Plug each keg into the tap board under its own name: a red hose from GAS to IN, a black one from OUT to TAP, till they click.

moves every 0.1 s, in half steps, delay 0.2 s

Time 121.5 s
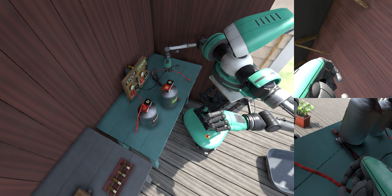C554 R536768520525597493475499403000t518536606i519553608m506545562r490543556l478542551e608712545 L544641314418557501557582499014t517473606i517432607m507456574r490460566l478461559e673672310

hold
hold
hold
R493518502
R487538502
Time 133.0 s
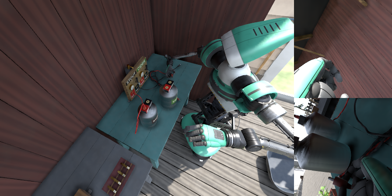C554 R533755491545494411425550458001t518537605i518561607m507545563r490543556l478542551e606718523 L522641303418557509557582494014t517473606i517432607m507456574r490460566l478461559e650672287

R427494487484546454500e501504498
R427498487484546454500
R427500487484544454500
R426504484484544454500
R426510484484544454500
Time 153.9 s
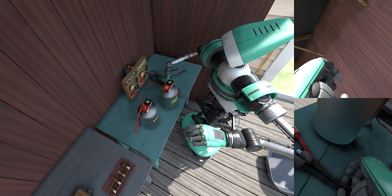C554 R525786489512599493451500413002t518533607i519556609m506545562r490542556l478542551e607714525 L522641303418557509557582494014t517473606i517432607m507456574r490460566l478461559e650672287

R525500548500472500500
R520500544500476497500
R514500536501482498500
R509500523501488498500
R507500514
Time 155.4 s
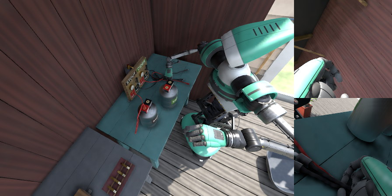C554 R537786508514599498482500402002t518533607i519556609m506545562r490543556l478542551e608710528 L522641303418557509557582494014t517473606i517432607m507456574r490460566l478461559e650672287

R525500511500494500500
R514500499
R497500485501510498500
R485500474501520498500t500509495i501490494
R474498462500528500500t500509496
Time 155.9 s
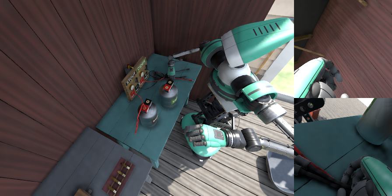C554 R541786510514599498484500401002t518533607i519556609m506545562r490543556l478542551e612710528 L522641303418557509557582494014t517473606i517432607m507456574r490460566l478461559e650672287

R468498457499532502500e507508495
R468498457499530502500
R474500462500526500500t501509495
R482500472500520500500t501509496
R490500484500514503500t501508496i502491495m500500501
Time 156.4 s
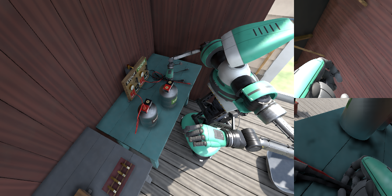C554 R535786500514599495461501408002t518533607i518556609m506545562r490543556l478542551e613712527 L522641303418557509557582494014t517473606i517432607m507456574r490460566l478461559e650672287

R495498493t500504497i501497496m500499503r500499502l500499501
Rt499495500i499508498m500498507r500499504l501498505
Rt499488500i498516498m500499507r500498508l501497506
Rt499488501i498516499m500500506r500499505l501499507
R500500500t500490501m500500506
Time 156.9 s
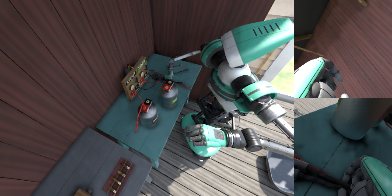C554 R533786497512599494455500411009t517529607i518564608m506543568r490541560l479539555e614712526 L522641303418557509556582494014t517473606i517432607m507456574r490460566l478461559e650672287

Rt500496499i500504500r500500502
Rt500499499m500500503r500500502
Ri500499500r500500502l500500501
Rr500500502
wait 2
R500486500500500497500t499494502i499506501
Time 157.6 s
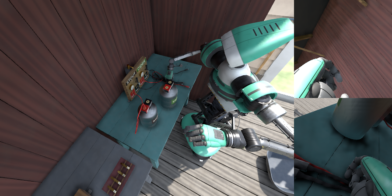C554 R533786497512599494455500411023t517520606i516573607m506543574r490541565l479539560e614713526 L522641303418557509557582494014t517473606i517432607m507456574r490460566l478461559e650672287

R500472500498498496500t499489509i499510508
R505464504495494490500i499509508
R512466508493490484500t499494506i499506506
R522474514491486479500t499498502
R534486519491484477500
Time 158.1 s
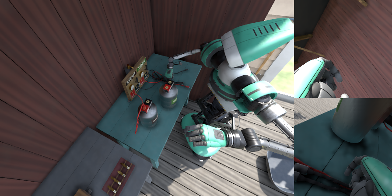C554 R535780498519598492459500409039t515510615i515584615m506543574r490541566l479539560e612710528 L522641303418557509556582494014t517473606i517432607m507456574r490460566l478461559e650672287

R540496521491484477500
R536502520491484479500
R527510515493488484500
R515516510496492489500
R507522504
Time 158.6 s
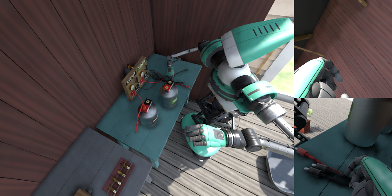C554 R544779503537592489471500404040t515509616i515585616m506543574r490541566l479539560e607708529 L522641303418557509556582494014t517473606i517432607m507456574r490460566l478461559e650672287

R504524501
R502520501
R500514503
R503510505i500500501
R505506510
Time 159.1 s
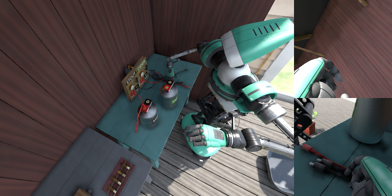C554 R545783504539591489473500404039t515509616i515584616m506543574r490541566l479539560e605709529 L522641303418557509556582494014t517473606i517432607m507456574r490460566l478461559e650672287

R505502515501496498500
R504502520501492498500
R503502521501488498500
R503502518500486500500i500498500e482490506
R501502511500488500500
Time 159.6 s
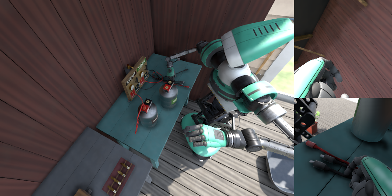C554 R545784507540591490477500403040t515509616i515586617m506543574r490541566l479539560e604709529 L522641302418557509557582494014t517473606i517432607m507456574r490460566l478461559e650672287

R499502502i500497500
R497502495i501497500
R498502490503498500500
R499502492
hold
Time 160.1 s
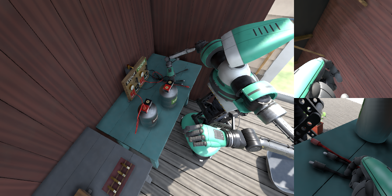C554 R545784507541591493483500402039t515509616i515583616m506543574r490541566l479539560e601708530 L522641303418557509556582494014t517473606i517432607m507456574r490460566l478461559e650672287

hold
R498500499i500501501
R501500498i499501501
R507498495498498499500
R518496492i499502500
R532496488498496499500
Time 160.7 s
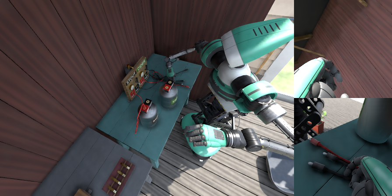C554 R545784507541591494483501401039t515509616i515583617m506543574r490541566l479539560e602708530 L522641303418557509557582494014t517473606i517432607m507456574r490460566l478461559e650672287

R543498487498494496500
R549498486498492496500
R547500488498492496500
R540500490498494496500
R529500493
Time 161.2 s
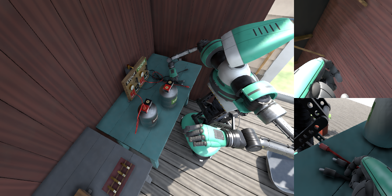C554 R555784504543590494488500401040t515509616i515584617m506543574r490541566l479539560e609707530 L522641303418557509556582494014t517473606i517432607m507456574r490460566l478461559e650672287

R517498496500498497500
hold
hold
R500500500
Rt500503496i500497496
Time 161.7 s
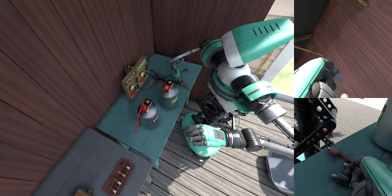C554 R560783503545589495490499400040t515509616i515584617m506543574r490541566l479539560e611706530 L522641303418557509557582494014t517473606i517432607m507456574r490460566l478461559e650672287

R500502500500498500500t501509491i501492491
Rt502512492i502489492
R498502499500496500500t502511495i502489495
R500504497500494500500i501491499
R500506497500494500500t501502499
R500506500500494500500
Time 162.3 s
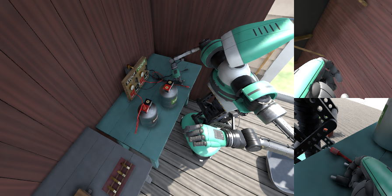C554 R560784502545589496493499400021t516522607i517572608m506543574r490541566l479539560e610706530 L522641303418557509557582494014t517473606i517432607m507456574r490460566l478461559e650672287

R500506500500494500500
R500508500500494500500t500502500
R498508499500494500500t500503500
R498506499t500502500
Rt500501499i501495498m500500499l500500499
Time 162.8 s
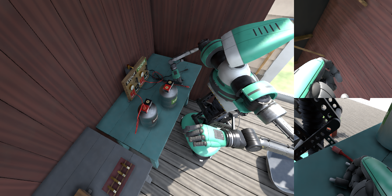C554 R560786502545589499498499400017t517524606i517568608m506543574r490541566l479539560e608707530 L522641303418557509557582494014t517473606i517432607m507456574r490460566l478461559e650672287

Rt500505498i501492497m500500497r500500497l500500497
Rt500501500i500501500m500500501r500500501l501500500
Rm500500501
Rl500500502
Rr500500501
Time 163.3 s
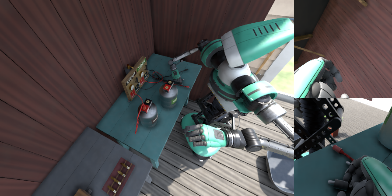C554 R560786502545589499499499400011t517528605i518565607m506543573r490540565l479539558e608707530 L522641303418557509557582494014t517473606i517432607m507456574r490460566l478461559e650672287

hold
R500502500i500499500
R499506502
R497508500m500501501
hold
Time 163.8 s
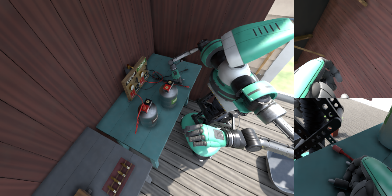C554 R560787502545589499499499400014t517527606i517568608m506543574r490540566l478539560e607707530 L522641303418557509557582494014t517473606i517432607m507456574r490460566l478461559e650672287

R500504500t500505500i500495500m500500501
hold
hold
Ri500501500
Ri500501500
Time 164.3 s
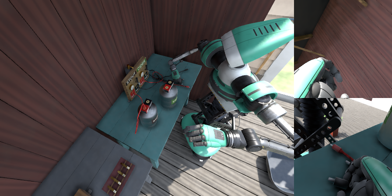C554 R559787502545589499499499400008t518530606i518564608m506543573r490540566l478539560e607707530 L522641302418557509556582494014t517473606i517432607m507456574r490460566l478461559e650672287

Rt500502500
R502506501t500503500
hold
R502504501501500498500t500503500
hold
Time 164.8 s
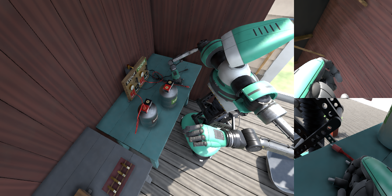C554 R559787502545589499499499400005t518534606i518564607m506543573r490540566l478539560e607707530 L522641302418557509556582494014t517473606i517432607m507456574r490460566l478461559e650672287

R502506501t500498500
Rt500505497i501493497m500500499r500500499l501500499
Rt501513492i503485492m500500497r500500497l501500497
R502504501t502520488i504479488m500500497
Rm500500497r500500497l501500497
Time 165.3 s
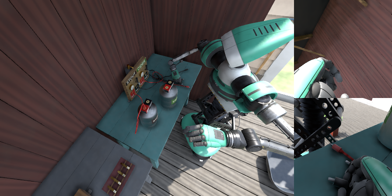C554 R559787502545589499499500400002t518535605i518562606m506543572r490540565l479539559e607707530 L522642302418557509556582494014t517473606i517432607m507456574r490460566l478461559e650672287

Rt502520489i503482490m500500497r500500497l501500497
Rm500500497
Rm500500497r500500497l500500498
Rm500500497r500500497l500500498
R500496500500502497500t503522486i504479487m500500497l500500498
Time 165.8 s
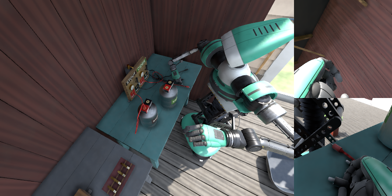C554 R559787502545589499499500400001t518536605i518561606m506543567r490540561l479539555e607707530 L522641303418557509556582494014t517473606i517432607m507456574r490460566l478461559e650672287

R497486500499508492500t503523485r500501497l500501498
R493470502499520483500t503522486i504479487m500501498l500501498
R486450501496534470500t502518489i503482490m500501498r500501498
R480438502494544461500t501513492i502486493m500501498r499501498l500501498
R475440502495550456500t501512494i502487494m500501498
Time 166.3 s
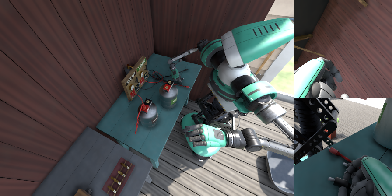C554 R559781502555583492486499401001t518537605i519561607m506544563r491541557l479540552e606707530 L522641303418557509556582494014t517473606i517432607m507456574r490460566l478461559e650672287

R472450502495550454500t502515492i503484492m500501499r499501499l500501499
R470456501494550455500t502518490i503482490r500502499l500501500
R467458501494550455500i504482489e487496502
R467460501494550455500t502513492i503486492l500501500e489494504
R467464501492548454500t502510495i501489494
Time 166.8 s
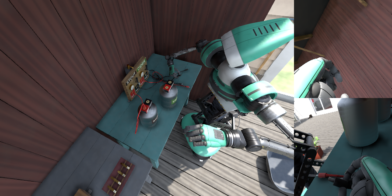C554 R552767501572556460447508416002t517536605i519561607m506545562r490543555l478542550e603707530 L522641303418557509557582494014t517473606i517432607m507456574r490460566l478461559e650672287

R466466500491548455500
R466468500489548454500m500500501
R466470500491548452500
R466474500491546452500
R463474500489546454500e516492503
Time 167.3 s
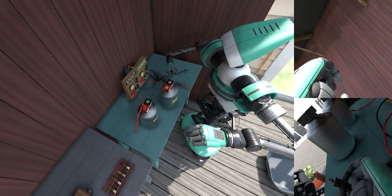C554 R543757500565523427424530442003t518536605i519561608m506545562r490543555l478543550e603706530 L522641303418557509557582494014t517473606i517432607m507456574r490460566l478461559e650672287

R459476499489548454500e517490504
R454478498489548454500e523500498
R452480498487548454500e526514491
R447482497485548456500e527522487
R444488497487548454500e525522487
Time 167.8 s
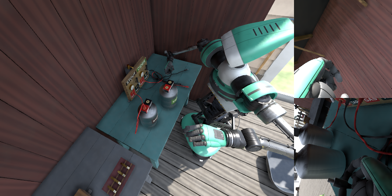C554 R531750499534494406424557469003t518536605i519561608m506545562r490543555l478543550e608706530 L522641303418557509556582494014t517473606i517432607m507456574r490460566l478461559e650672287

R442490497487546454500
R439496498484548454500t502512494i502488493r500500501l501499501
R438504499484548454500t502515492i502486491e512508495
R436510501484548454500t503517491i503483490e507510495
R433516501485548456500t503519489i503481488
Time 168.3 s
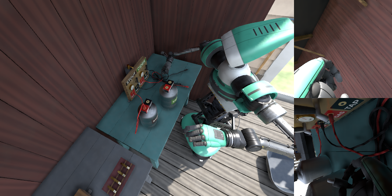C554 R514748498488477403444582488002t518536605i519561607m506545562r490543556l478542551e612709528 L522641303418557509557582494014t517473606i517432607m507456574r490460566l478461559e650672287

R436524501487548454500t504521487i505480487
R439536503491546452500t504523485i505478485
R444544504496546452500
R448552503503544450500
R456554502509540452500
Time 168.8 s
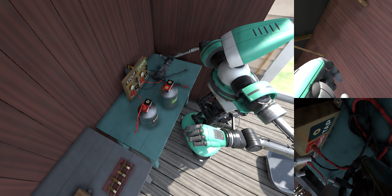C554 R496755499442483420477597496002t518536605i518561607m506545562r490543556l478542551e608706530 L522641303418557509556582494014t517473606i517432607m507456574r490460566l478461559e650672287

R465550504511534459500
R478536505508524472500e443448512
R489518504503512484500e470476504
Rt503521487i505479486e489492501
Rt502518490i504482489m500500499r500500499l500501499
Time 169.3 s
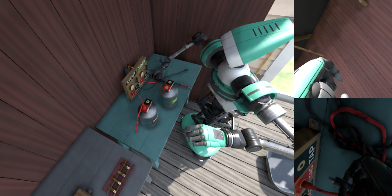C554 R488767500423508437507600504002t518537605i518561607m506545562r490543556l478542551e595692535 L522641303418557509557582494014t517473606i517432607m507456574r490460566l478461559e650672287

R500498500t502513493i503486492m500500498r499501498l500501498
R489500507496500502500t501509496i502489495
R468498522489496504500m501500500l500499500e484532489
R452498535484494507500m500500501r500500501l500499501e474552481
R450496534482494506500
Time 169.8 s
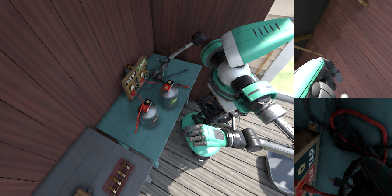C554 R485767502423505436507600500003t518536605i518561608m507545561r489544555l478543550e593694534 L522641302418557509556582494014t517473606i517432607m507456574r490460566l478461559e650672287

R464500524485494505500t501512494i502488493
R480496512t501510495i502490494
R495498503t501511495i502489494m500500501
Rt501510495i502490494
hold
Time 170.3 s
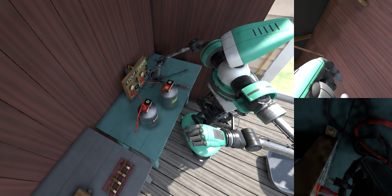C554 R478766507426496433503600491003t518535605i518561607m506545562r490544556l478542551e588704530 L522641303418557509557582494014t517473606i517432607m507456574r490460566l478461559e650672287

R499500502
R493504505502502501500
R489504509502502504500
R487502510
R488500508
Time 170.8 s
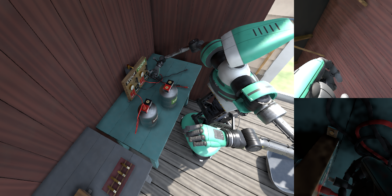C554 R476767508425495434501600491003t518535605i518561607m506545563r490544556l478542551e588705529 L522641303418557509557582494014t517473606i517432607m507456574r490460566l478461559e650672287

R485500508
R488500508
Rt502512495i502488494
R492496506t503514493i503486492
Rt504516491i504483490
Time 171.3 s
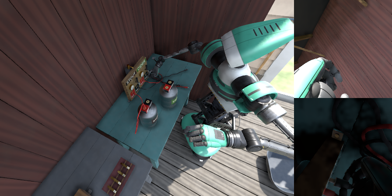C554 R474767509426495433501600491003t516536605i518562607m506545563r490544556l478542551e585707528 L523641302418557509556582494014t517473606i517432607m507456574r490460566l478461559e650672287

Rt504518489i504481488
Rt505521488i505479487
R495496506t505521487i505478486
R500496503
R507498498
